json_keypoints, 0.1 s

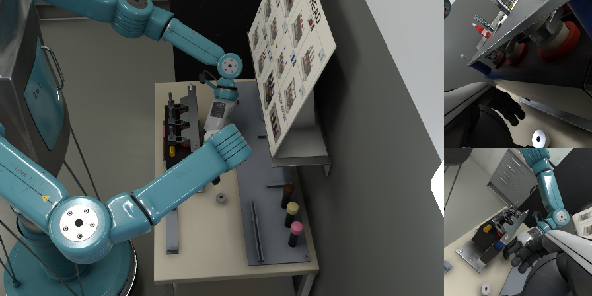R 506 -194 218, 0 0 -100, 1 100 0, 46, tips 15 16 124, 23 77 125, 6 77 125. L 532 3 53, 10 -15 -98, 44 89 -9, 42, tips 15 -18 124, 24 -75 126, 7 -75 126. Base. Camera 447 -846 1075, 7 64 -77, 100 -9 2
{"right": {"points": [505.9, -194.5, 337.7, 505.1, -226.8, 217.6, 505.9, -160.9, 217.9], "thumb": [15.4, 15.9, 124.3], "index": [23.4, 76.6, 124.8], "middle": [6.4, 76.9, 125.0]}, "left": {"points": [519.9, 20.5, 171.5, 546.1, 30.5, 50.8, 518.7, -24.7, 56.1], "thumb": [14.6, -18.4, 124.3], "index": [23.6, -75.4, 125.6], "middle": [6.8, -75.0, 125.6]}, "base": [0.0, 0.0, 0.000]}

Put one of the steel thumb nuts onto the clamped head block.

{"right": {"points": [506.0, -194.4, 338.6, 505.2, -226.8, 218.5, 505.9, -160.9, 218.8], "thumb": [15.4, 15.6, 124.3], "index": [23.4, 76.7, 124.8], "middle": [6.3, 77.0, 124.9]}, "left": {"points": [519.8, 20.5, 172.4, 546.1, 30.6, 51.7, 518.6, -24.8, 57.0], "thumb": [14.7, -18.2, 124.4], "index": [23.6, -75.5, 125.5], "middle": [6.8, -75.1, 125.5]}, "base": [0.2, 0.0, 0.000]}
